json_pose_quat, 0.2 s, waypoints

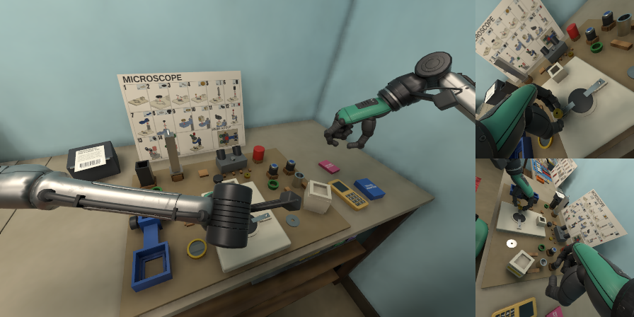R 503 -403 183, 0 0 -100, 46 89 0, 10, tips 18 30 106, 18 65 108, 6 44 74, -10 40 66, -21 39 59. L 416 -67 57, 0 0 -100, -100 -3 0, 24, tips 15 -27 124, 24 -66 125, 6 -66 125, -10 -40 66, -21 -39 60. Base. Head -14 26. Camera 183 -22 440, 76 -22 -61, -24 -97 5
{"right": {"position": [0.503, -0.403, 0.183], "rotation": [0.001, -0.234, -0.972, 0.001], "gripper": 0.010, "thumb": [0.018, 0.030, 0.106], "index": [0.018, 0.065, 0.108], "middle": [0.006, 0.044, 0.074], "ring": [-0.010, 0.040, 0.066], "little": [-0.021, 0.039, 0.059]}, "left": {"position": [0.416, -0.067, 0.057], "rotation": [0.001, 0.718, -0.696, -0.001], "gripper": 0.024, "thumb": [0.015, -0.027, 0.124], "index": [0.024, -0.066, 0.125], "middle": [0.006, -0.066, 0.125], "ring": [-0.010, -0.040, 0.066], "little": [-0.021, -0.039, 0.060]}, "base": [0.000, 0.000, 0.000], "head": [-0.250, 0.452]}

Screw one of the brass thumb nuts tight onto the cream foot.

{"right": {"position": [0.504, -0.403, 0.182], "rotation": [0.000, -0.236, -0.972, 0.002], "thumb": [0.018, 0.030, 0.107], "index": [0.018, 0.064, 0.108], "middle": [0.006, 0.043, 0.073], "little": [-0.021, 0.039, 0.058]}, "left": {"position": [0.419, -0.067, 0.057], "rotation": [-0.002, 0.817, -0.576, -0.003], "index": [0.024, -0.067, 0.125], "middle": [0.006, -0.065, 0.125], "little": [-0.021, -0.039, 0.059]}, "head": [-0.249, 0.453]}
